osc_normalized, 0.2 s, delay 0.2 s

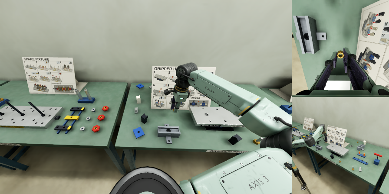R 649 -167 93, 0 1 -100, 100 0 0, 17. Base. Head 1 41. Camera 240 2 537, 76 2 -65, 2 -100 0

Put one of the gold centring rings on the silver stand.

[-0.039, -0.260, 0.041, 0.000, 0.000, 0.000, 1.00, 0.000, 0.000, 0.000, 0.000, 0.000]
